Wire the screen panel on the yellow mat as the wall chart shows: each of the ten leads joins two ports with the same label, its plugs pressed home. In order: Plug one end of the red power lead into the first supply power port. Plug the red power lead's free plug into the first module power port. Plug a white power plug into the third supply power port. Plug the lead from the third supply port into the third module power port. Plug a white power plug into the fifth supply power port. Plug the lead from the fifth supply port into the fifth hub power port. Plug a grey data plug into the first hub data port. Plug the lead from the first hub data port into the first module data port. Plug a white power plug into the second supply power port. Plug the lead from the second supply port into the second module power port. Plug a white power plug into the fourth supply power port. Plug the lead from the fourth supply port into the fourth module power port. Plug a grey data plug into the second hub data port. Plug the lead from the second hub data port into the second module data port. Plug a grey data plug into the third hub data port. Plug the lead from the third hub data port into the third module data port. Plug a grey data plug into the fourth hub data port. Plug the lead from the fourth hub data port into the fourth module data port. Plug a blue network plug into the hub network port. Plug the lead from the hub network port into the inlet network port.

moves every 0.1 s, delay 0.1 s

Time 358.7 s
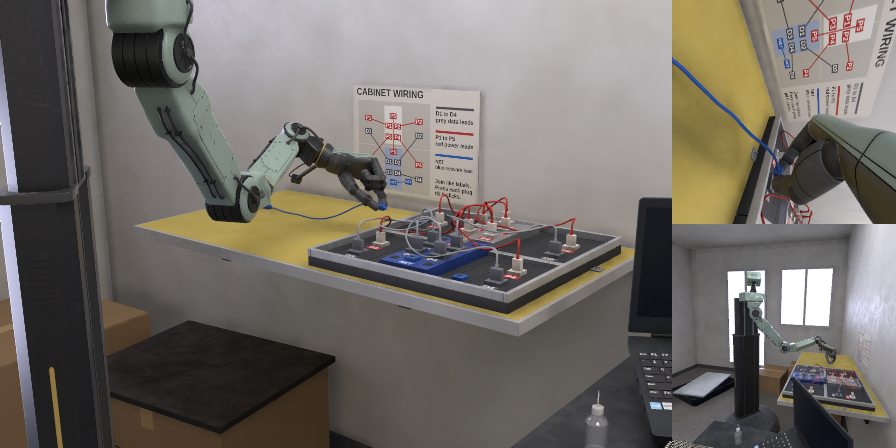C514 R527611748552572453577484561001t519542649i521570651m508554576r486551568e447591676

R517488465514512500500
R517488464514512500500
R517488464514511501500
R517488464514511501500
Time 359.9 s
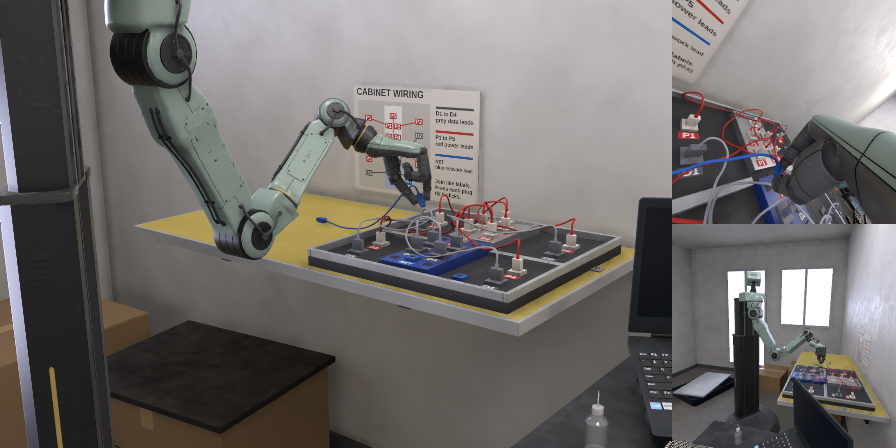C514 R548597702533594491594467498001t520542649i521570651m508554576r486551568e455603651

R513491462514510501500t502509497i501491497r500501499
R512492462514510501500
R511493461514511501500
R509494461514511501500
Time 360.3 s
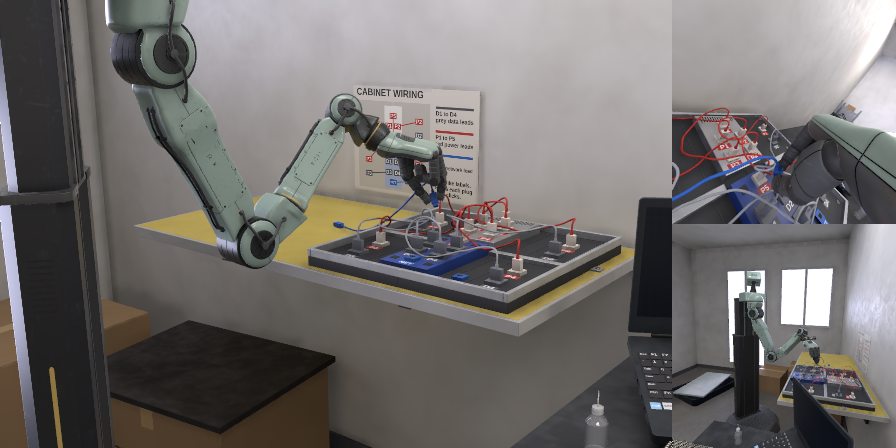C514 R554593685531595507593471476001t520542648i521571651m508554576r486552567e458605643

R506495460514511501500
R502496459514511501500
R498499459514511501500
R489504464514511501500
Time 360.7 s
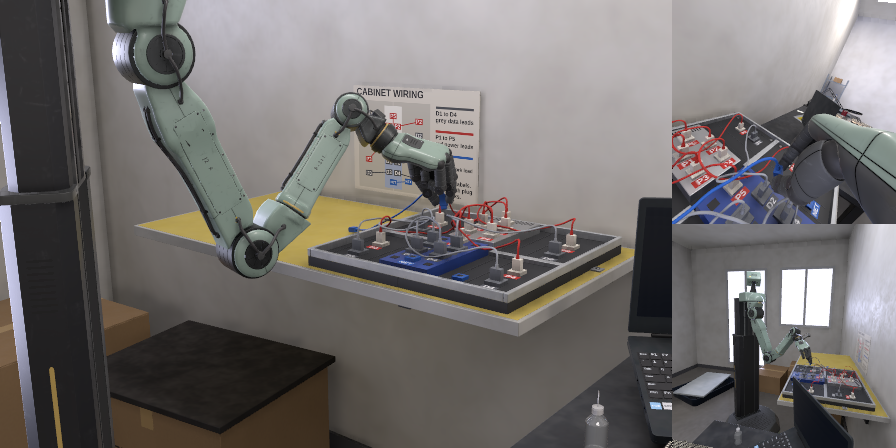C514 R556591668532592523588481456001t520542648i521571651m508554576r486552567e458607635

R478510470514511501500
R470516476514510501500t503511497i502489497
R466521480513510501500t503513496i502487496r500499501
R470525486510508501500t502515496i502485495
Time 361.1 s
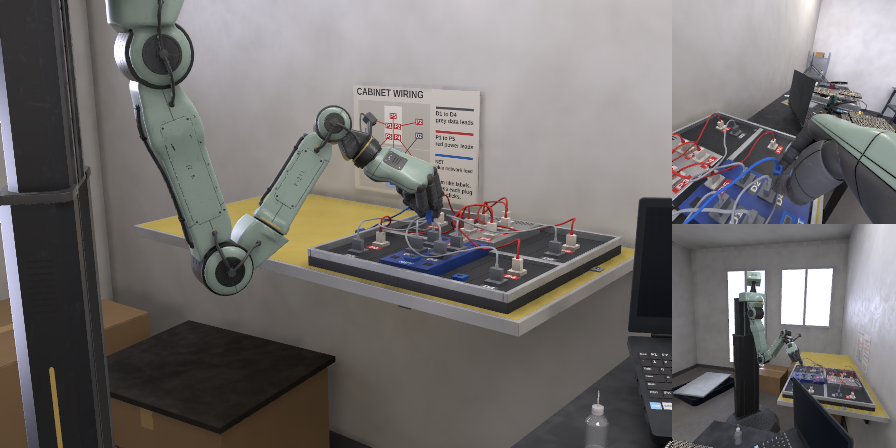C514 R546596656536585538579494440001t520542648i521571651m508554576r486552567e447612625

R479529492506505501500t502517495i502484494
R490527497503502501500t502513496i502487496
R498520501t502509497i502491497
R501512502
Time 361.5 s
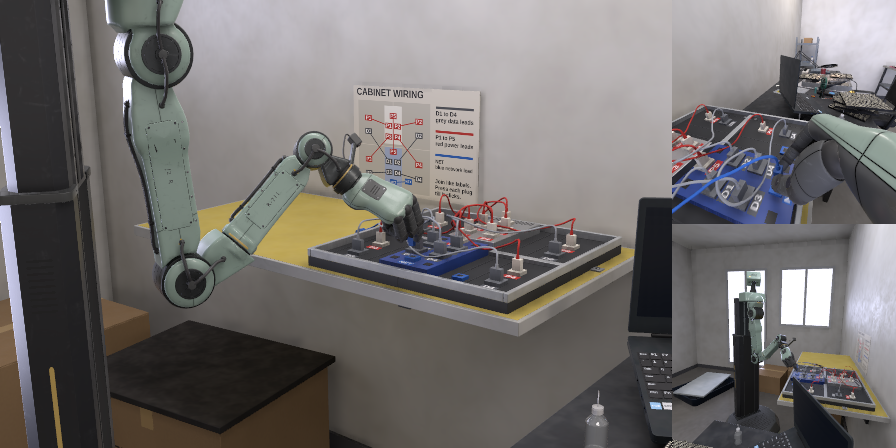C514 R538607653537582543575500434001t520542649i521571651m508554576r486551568e430615617

R501506501i501490497
R501502501
R500501500
R500500500
